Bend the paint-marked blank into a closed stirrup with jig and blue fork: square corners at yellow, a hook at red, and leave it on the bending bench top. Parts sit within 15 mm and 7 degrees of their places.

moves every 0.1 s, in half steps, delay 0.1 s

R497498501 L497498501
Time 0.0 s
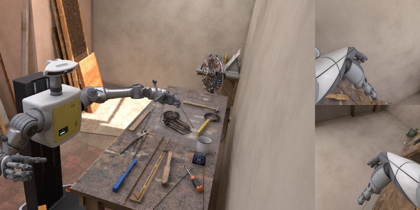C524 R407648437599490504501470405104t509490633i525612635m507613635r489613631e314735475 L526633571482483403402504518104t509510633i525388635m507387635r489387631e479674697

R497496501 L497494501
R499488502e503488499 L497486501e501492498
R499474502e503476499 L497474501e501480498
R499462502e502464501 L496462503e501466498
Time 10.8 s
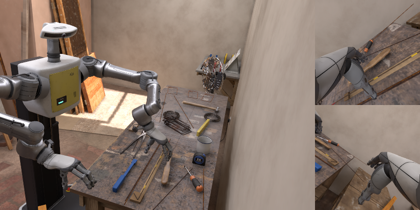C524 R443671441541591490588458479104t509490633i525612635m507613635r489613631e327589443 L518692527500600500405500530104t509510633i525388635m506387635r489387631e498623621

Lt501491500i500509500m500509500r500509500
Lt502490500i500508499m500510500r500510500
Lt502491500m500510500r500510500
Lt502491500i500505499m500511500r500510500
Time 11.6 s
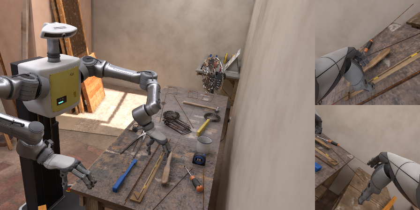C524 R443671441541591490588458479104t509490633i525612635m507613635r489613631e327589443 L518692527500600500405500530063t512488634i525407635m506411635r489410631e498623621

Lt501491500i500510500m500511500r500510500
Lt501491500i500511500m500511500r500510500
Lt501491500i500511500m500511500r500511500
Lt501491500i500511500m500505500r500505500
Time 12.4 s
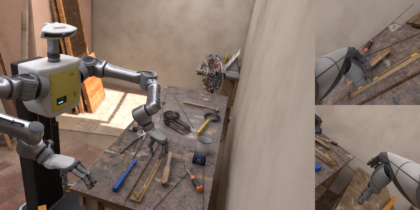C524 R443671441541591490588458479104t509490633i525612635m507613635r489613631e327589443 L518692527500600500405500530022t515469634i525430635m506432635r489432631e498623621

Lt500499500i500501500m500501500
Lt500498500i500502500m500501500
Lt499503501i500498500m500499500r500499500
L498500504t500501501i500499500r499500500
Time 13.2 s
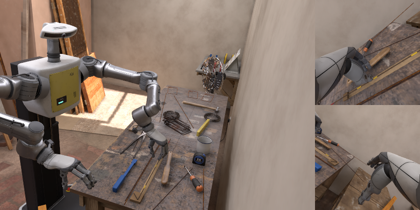C524 R443671441541591490588458479104t509490633i525612635m507613635r489613631e327589443 L518694527500600500405500530018t516467635i525433635m506433635r488432631e498624621

L498530504
L499530502
L499530502
L498530504
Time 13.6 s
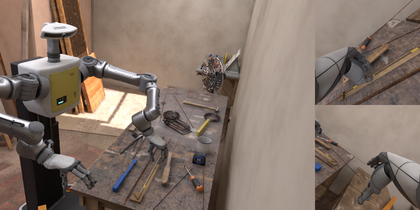C524 R443671441541591490588458479104t509490633i525612635m507613635r489613631e327589443 L518700527500600500405500530018t516467635i525433635m506433635r489432631e497627621

L500526504
L501520503
L501516503
L498514504
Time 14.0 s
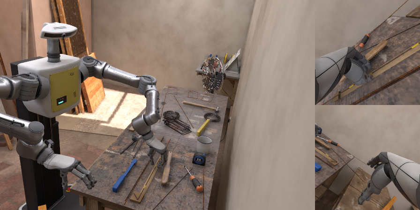C524 R443671441541591490588458479104t509490633i525612635m507613635r489613631e327589443 L518706527500600500405500530018t516467635i525433635m506433635r489432631e497630620

L496512503
L496512503
L499510502
L499508502
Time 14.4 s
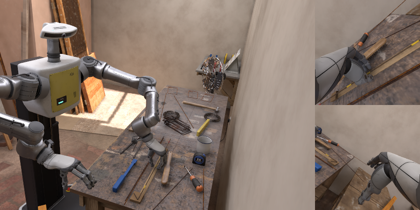C524 R443671441541591490588458479104t509490633i525612635m507613635r489613631e327589443 L518709527500600500405500530018t516467635i525433635m506433635r489432631e496632620

hold
L498500504
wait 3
Lt501496499i500502500m500502500r500503500
Lt501494500i500504500m500504500r500505500
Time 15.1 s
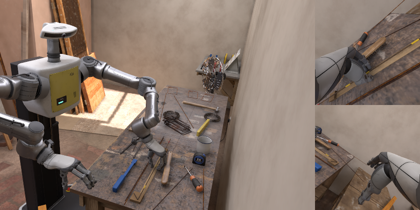C524 R443671441541591490588458479104t509490633i525612635m507613635r489613631e327589443 L518710527500600500405500530018t516467635i525433635m506433635r489432631e496633620

Li500504500m500504500r500505500
Lt501496500i500505500m500504500r500505500
Lt501495500i500505500m500504500r500505500
Lt501495500i500505500m500505500r500505500
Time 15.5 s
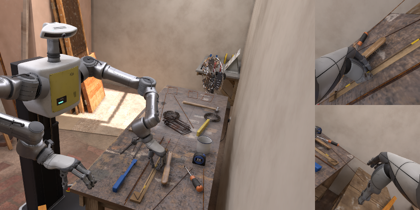C524 R443671441541591490588458479104t509490633i525612635m507613635r489613631e327589443 L518710527500600500405500530007t517461635i525437635m506437635r489438632e496633620

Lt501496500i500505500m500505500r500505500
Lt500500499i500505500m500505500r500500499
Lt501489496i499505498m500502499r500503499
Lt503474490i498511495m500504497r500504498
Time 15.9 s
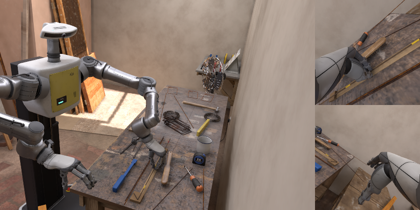C524 R443671441541591490588458479104t509490633i525612635m507613635r489613631e327589443 L518710527500600500405500530001t517459635i525442636m506442636r489442632e496633620

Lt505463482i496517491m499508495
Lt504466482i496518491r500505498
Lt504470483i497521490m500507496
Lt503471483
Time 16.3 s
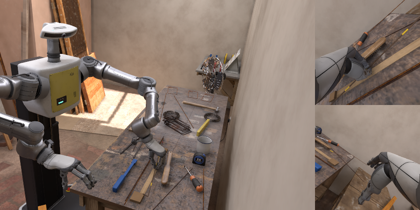C524 R443671441541591490588458479104t509490633i525612635m507613635r489613631e327589443 L518710527500600500405500530000t519449632i522440636m506447633r489445630e496633620

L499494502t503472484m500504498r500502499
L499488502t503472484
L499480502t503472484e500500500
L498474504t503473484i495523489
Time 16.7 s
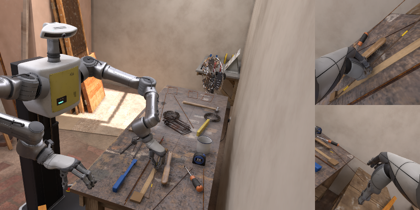C524 R443671441541591490588458479104t509490633i525612635m507613635r489613631e327589443 L518709527500600500405500530000t519447631i525441636m506448632r489447629e496632620

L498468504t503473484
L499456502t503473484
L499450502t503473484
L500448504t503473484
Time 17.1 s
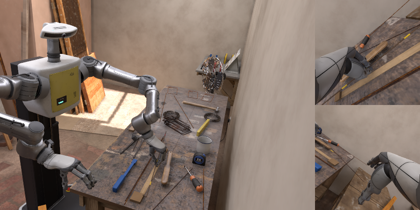C524 R443671441541591490588458479104t509490633i525612635m507613635r489613631e327589443 L518703527500600500405500530000t519447631i526441636m506449632r489448629e497630621

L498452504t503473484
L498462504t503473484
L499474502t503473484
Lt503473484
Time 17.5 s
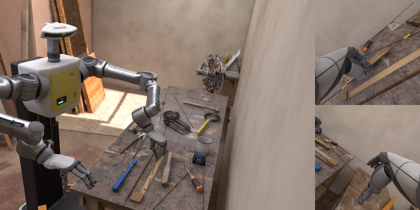C524 R443671441541591490588458479104t509490633i525612635m507613635r489613631e327589443 L518694527500600500405500530000t519447631i526441636m506449632r489448629e498624621

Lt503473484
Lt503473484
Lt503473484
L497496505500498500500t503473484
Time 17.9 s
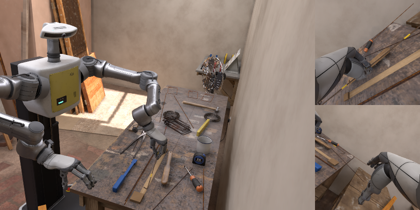C524 R443671441541591490588458479104t509490633i525612635m507613635r489613631e327589443 L518692527500600500405500530000t519447631i526441636m506449632r489448629e498624621

L494494511500492500500t503473484
L489492519500484500500t503473484
L484492530500474500500t503473484
L477490538500464500500t503473484
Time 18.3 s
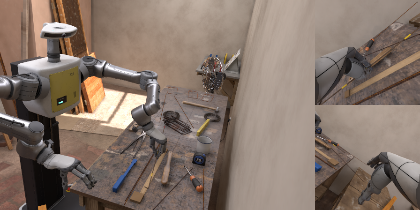C524 R443671441541591490588458479104t509490633i525612635m507613635r489613631e327589443 L517692529500600500403500525000t519447631i526441636m506449632r489448629e498623622

L471488548501454498500t503473484i494524488
L466484554501444498500t503473484
L463484560502438501500t503473484
L463484560502434501500t503473484e499478481
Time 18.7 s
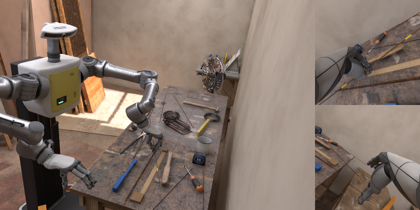C524 R443671441541591490588458479104t509490633i525612635m507613635r489613631e327589443 L512690538501600499400501494000t519447631i526441636m506449632r489448629e498622622

L463486560502434501500t503473484e496454473
L467484557502434501500t503473484e495442472
L469484554504432502500t503473484e494446474
L471486550504432502500t503473484e493450476
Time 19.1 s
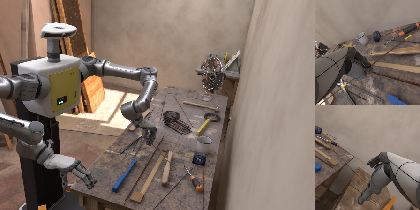C524 R443671441541591490588458479104t509490633i525612635m507613635r489613631e327589443 L505687549500600499413500451000t519447631i526441636m506449632r489448629e498615619

L472486546502432501500t503473484e491446475
L475486546502432501500t503473484e491448479
L477488542502432501500t503473484e491450484
L476490539502434501500t503473484e490452485
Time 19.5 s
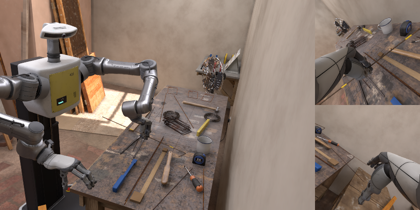C524 R443671441541591490588458479104t509490633i525612635m507613635r489613631e327589443 L499685558501600499445500416000t519447631i526441636m506449632r489448629e496604615

L480490537502434501500t503473484e491460491
L482490533501434503500t503473484e499484506
L484490530501432503500t503473484e502494513
L485492528501432503500t503473484i494524488e503496515
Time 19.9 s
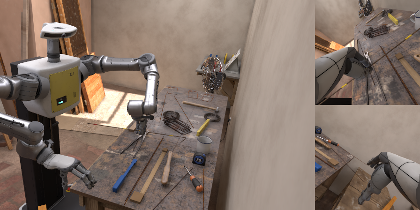C524 R443671441541591490588458479104t509490633i525612635m507613635r489613631e327589443 L495683565501600500489500401000t519447631i526441636m506449632r489448629e495597615

L487494525499432502500t503473484e505500521
L488494523499432502500t503473484e509514530
L489494519500434500500t503473484
L491496516500434500500t503473484
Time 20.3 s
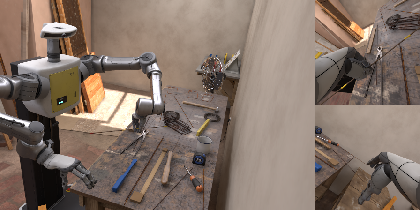C524 R443671441541591490588458479104t509490633i525612635m507613635r489613631e327589443 L492682570500600500535500406000t519447631i525441636m506449632r489448629e496596620

L493496512499436502500t503473484
L494498511499442502500t503473484
L495498509499452502500t503473484
L496498507499460502500t503473484
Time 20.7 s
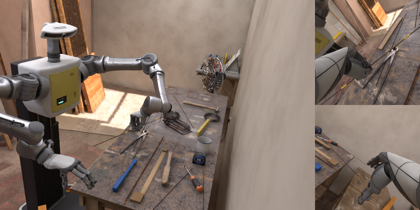C524 R443671441541591490588458479104t509490633i525612635m507613635r489613631e327589443 L491682572500600501572500431000t519447631i525441636m506449632r489448629e498600628

L497498505498472499500t503473484
L498498504498482499500t503473484
Lt503473484
Lt503473484
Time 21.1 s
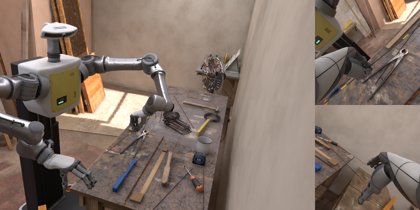C524 R443671441541591490588458479104t509490633i525612635m507613635r489613631e327589443 L491682573501600500585500448000t519447631i525441636m506449632r489448629e498601633

Lt503473484
Lt503473484
Lt503473484 B499501500
Lt503473484 B497506501
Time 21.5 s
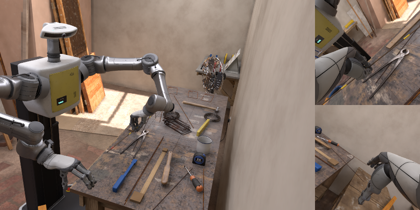C524 R443671441541591490588458479104t509490633i525612635m507613635r489613631e327589443 L491682573500600500586500449000t519447631i525441636m506449632r489448629e498601633

Lt503473484 B492514502
Lt503473484 B486523504
Lt503473484 B480531506
Lt503473484 B475539507
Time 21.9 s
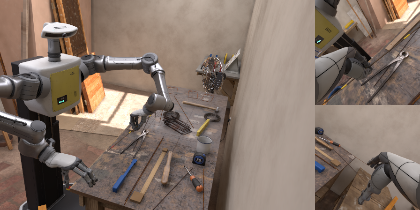C524 R444672447541591491588458479104t509490633i525612635m507613635r489613631e327589448 L490682578500600501586500449000t519447631i525441636m506449632r489448629e498601640

Lt503473484 B471546508
Lt503473484 B467552509
Lt503473484 B464556509
Lt503473484 B462559510
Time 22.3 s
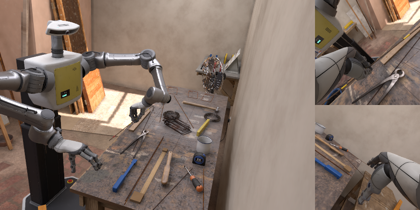C524 R443671471542591491589458481104t509490633i525612635m507613635r489613631e327589469 L487681603500600500587500451000t519447631i525441636m506449632r489448629e493601664

Lt503473484 B461561511
R498496504500500500500 Lt503473484 B461561511
Lt503473484 B460560512
Lt503473484i495525488 B462557511
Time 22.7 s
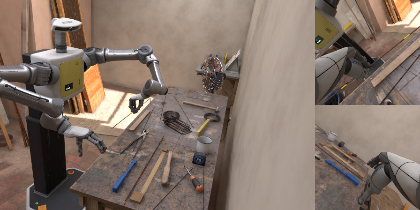C524 R443672500541591493589458483104t509490633i525612635m507613635r489613631e326589497 L483682634500600501588500453000t519447631i525441636m506449632r489448629e487600697

Lt503473484 B465554509
Lt503473484 B468550507
L485494481503500499500t503473484 B473544507
Lt503473484 B478535506
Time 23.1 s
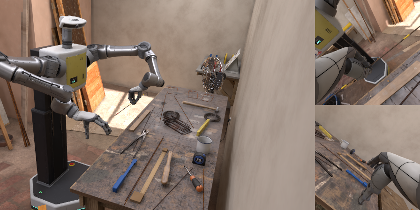C524 R441668535542591492590458487104t509490633i525612635m507613635r489613631e321588523 L477681670500600498590499456000t519447631i525440636m506449632r489448629e479599728

Lt503473484 B484525505
Lt503473484 B490517503
Lt503473484 B495510502
Lt503473484
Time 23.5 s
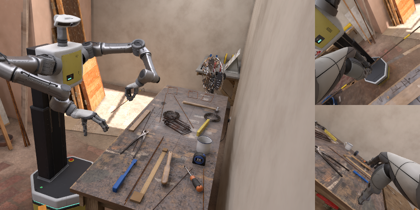C524 R438672543542590495590457487104t509490633i525612635m507613635r489613631e323589535 L472681679501600501590500457000t519447631i525440636m506449632r489448629e475601740

Lt503473484
Lt503473484
Lt503473484
Lt503473484
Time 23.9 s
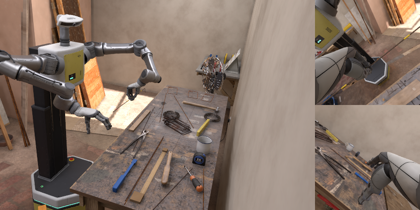C524 R439671546542591494590458487104t509490633i525612635m507613635r489613631e324589536 L473681682500600500591500458000t519447631i525440636m506449632r489448629e475601742

Lt503473484
Lt503473484
Lt503473484
Lt503473484
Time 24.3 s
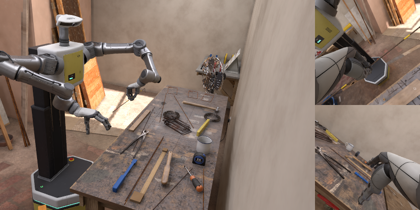C524 R439671546542591494590458487104t509490633i525612635m507613635r489613631e324589536 L473682682500600500591500458000t519447631i525440636m506449632r489448629e475601742

Lt503473484
R499498506t500502501i500498501m500498500r500498500 L501500503t503473484
R507500517t501505501i500494501m500494500r500494500 L504504505t503473484
R514504533501502503500t501508500i500491500m500491500r500491500 L511510506t503473484
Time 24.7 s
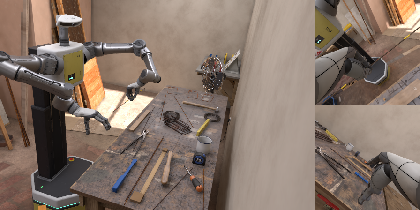C524 R439671546542591494590458487104t509491633i525612635m507612635r489613631e323589536 L473681681500600500591500457000t519447631i525440636m506449632r489448629e475601742

R522508551500502504500t502510500i500493499m500490500r500490500 L519518506t503473484
R530510566501504507500t502510500i500495498m500490500r500490500 L527524505503500499500t503473484
R538516585502504508500t502510500i500495499m500489500r500490500 L534532505t503473484
R543518596502506508500t502510500i500493500m500489500r500490500 L539536503t503473484
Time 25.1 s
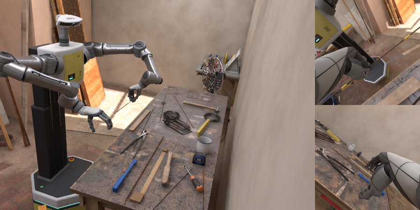C524 R443673555539592494591460486082t511502634i525600635m506600635r489600631e332590534 L477685682500600501591501458000t519447631i525440636m506449632r489448629e475604741

R546518604501506507500t502511500i500491500m500489500r500489500e624518494 L543538505501498498500t503473484
R546518604500506509500t502511500i500490500m500490500r500489500e632518504 L542538507t503473484
R547518603501504510500t501509500i500489500m500495500r500495500e635520512 L542538507502498496500t503473484
R544520604501504510500t500502500i500495500m500495500r500495500e634524521 L538536505t503473484
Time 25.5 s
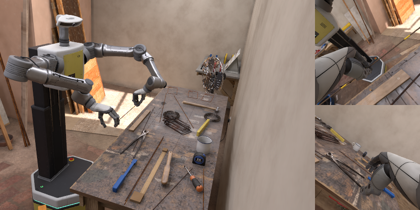C524 R452677574533594494592466481056t513516634i525590635m506586635r489586631e355594533 L486693683500600502591501458000t519447631i525440636m506449632r489448629e476610737

R544518604502506508500t500502500i500495500m500496500e636524531 L534530505502500496500t503473484
R545520602502506508500t500501500i500499500m500499500r500497500 L528526504t503473484
R547518603502506508500t501512498i500493499m500497499 L519516503501500498500t503473484
R547520603501504510500t500501500i500498500m500499500 L510510503t503473484
